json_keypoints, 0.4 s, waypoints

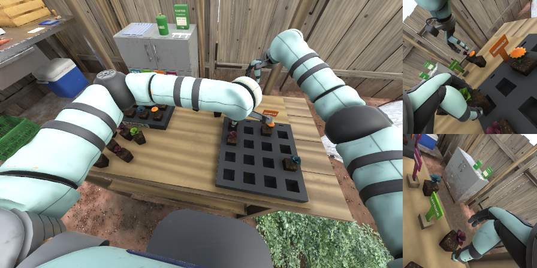R 725 -104 104, 0 0 -100, 91 40 0, 64, tips 12 1 104, 18 77 105, 3 78 105. L 491 -35 94, 1 0 -100, -100 2 -1, 28, tips 13 -17 104, 18 -58 105, 4 -58 105. Base. Head 10 46. Camera 156 14 465, 56 12 -82, 17 -98 -3
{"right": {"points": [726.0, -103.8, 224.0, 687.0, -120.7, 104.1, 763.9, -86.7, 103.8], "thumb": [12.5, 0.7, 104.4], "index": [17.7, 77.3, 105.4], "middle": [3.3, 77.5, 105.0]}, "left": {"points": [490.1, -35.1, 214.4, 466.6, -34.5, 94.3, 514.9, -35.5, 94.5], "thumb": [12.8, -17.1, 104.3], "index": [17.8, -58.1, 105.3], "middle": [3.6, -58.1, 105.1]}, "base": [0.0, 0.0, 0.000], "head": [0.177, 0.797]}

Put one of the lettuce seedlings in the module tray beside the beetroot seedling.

{"right": {"points": [726.1, -103.5, 223.8, 687.3, -120.5, 104.0, 763.9, -86.6, 103.7], "thumb": [12.5, 1.2, 104.4], "index": [17.6, 77.4, 105.4], "middle": [3.3, 77.4, 105.0]}, "left": {"points": [490.7, -36.1, 207.0, 474.4, -35.7, 86.9, 508.2, -36.4, 87.1], "thumb": [13.8, -27.5, 102.4], "index": [17.6, -51.7, 104.0], "middle": [3.7, -54.4, 104.1]}, "base": [0.1, -0.1, 0.000], "head": [0.175, 0.796]}
